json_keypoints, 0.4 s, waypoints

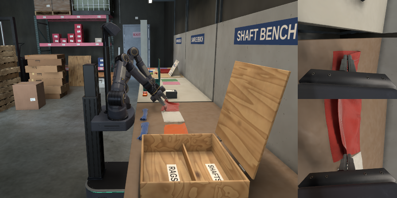R 430 110 855, 63 -4 -78, 77 -10 63, 2. L 464 329 856, 64 10 -76, 77 -9 63, 2. Base. Camera 296 -1852 1374, 0 97 -23, 100 0 -1
{"right": {"points": [354.7, 114.7, 948.8, 421.4, 111.5, 848.5, 438.3, 109.2, 862.2]}, "left": {"points": [387.2, 317.2, 947.8, 472.1, 328.1, 863.0, 455.2, 330.0, 849.2]}, "base": [0.0, 0.0, 0.000]}

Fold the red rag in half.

{"right": {"points": [333.7, 115.8, 914.1, 406.5, 111.0, 818.3, 421.2, 108.8, 831.7]}, "left": {"points": [369.6, 317.9, 914.3, 458.2, 327.7, 833.3, 443.5, 329.7, 819.9]}}
